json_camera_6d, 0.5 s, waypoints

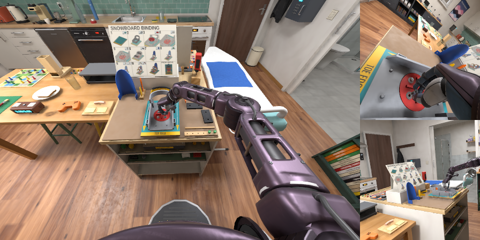R -87 -41 673, 1 64 77, -92 -29 25, 4, tips 12 30 104, 20 47 105, 6 45 106, -9 34 52, -18 33 47. Base. Head 0 50. Camera 572, 0 -64 -77
{"arm": {"position": [-0.087, -0.041, 0.673], "rotation": [-0.387, 0.711, -0.586, -0.922, -0.294, 0.252], "gripper": 0.004, "thumb": [0.012, 0.030, 0.104], "index": [0.020, 0.047, 0.105], "middle": [0.006, 0.045, 0.106], "ring": [-0.009, 0.034, 0.052], "little": [-0.018, 0.033, 0.047]}, "base": [0.000, 0.000, 0.000], "head": [0.004, 0.878]}

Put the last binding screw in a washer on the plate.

{"arm": {"position": [-0.086, -0.034, 0.686], "rotation": [-0.396, 0.728, -0.560, -0.917, -0.350, 0.193], "gripper": 0.000, "thumb": [0.012, 0.033, 0.103], "index": [0.020, 0.044, 0.105], "middle": [0.006, 0.044, 0.105], "ring": [-0.009, 0.035, 0.051], "little": [-0.018, 0.033, 0.047]}, "base": [0.000, 0.000, 0.000], "head": [0.004, 0.878]}
